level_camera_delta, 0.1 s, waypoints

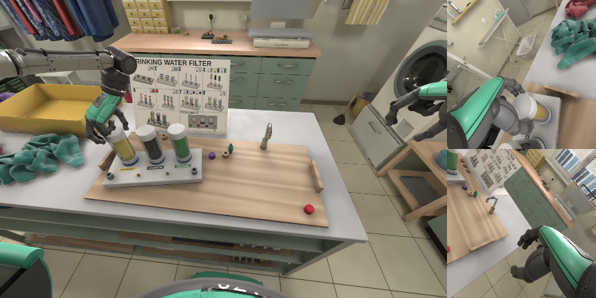R 428 263 309, -1 100 2, -39 -2 92, 44, tips 15 17 124, 24 76 125, 7 76 126, -10 40 66, -21 39 60. L -353 363 407, -1 100 1, 69 0 72, 62, tips 15 -8 124, 24 -85 125, 6 -85 125, -10 -40 66, -22 -39 59. Base. Head 7 45. Camera 1394, 0 73 68, 100 1 0

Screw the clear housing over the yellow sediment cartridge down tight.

R500500500500500500501t500499500m500500500r500500500l500499500 L500500500500502500477t500494500i500507500m501507500r500500500l500500500 B500500500 E503499
